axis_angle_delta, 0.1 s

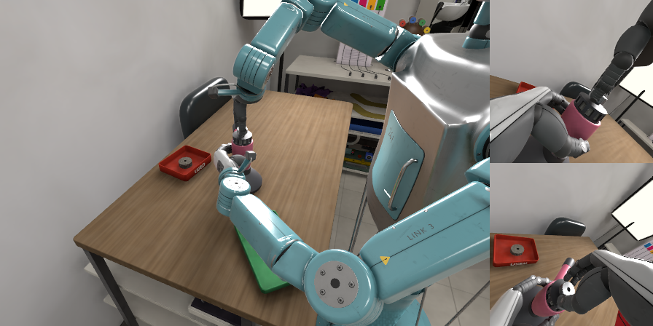R 516 -91 195, 1 -1 -100, 22 -97 1, 27, tips 15 25 125, 25 66 126, 7 68 125. L 515 -91 117, -42 -88 -22, -90 43 0, 52, tips 15 -12 124, 21 -79 126, 4 -78 126. Base. Camera 425 541 541, 10 -80 -59, -99 -13 0

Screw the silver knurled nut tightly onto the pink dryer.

right position: 0.0 0.0 0.0; rotation: 0.00 0.02 1.00 27.8; gripper: 4.3; thumb: 0.0 -0.9 -0.1; index: 0.0 0.9 -0.1; middle: 0.0 0.7 0.0
left position: 0.0 -0.1 0.0; rotation: 0.63 0.78 0.09 0.1; gripper: 3.7; thumb: 0.2 -3.8 -0.9; index: -0.1 2.5 -0.5; middle: 0.0 1.4 -0.4
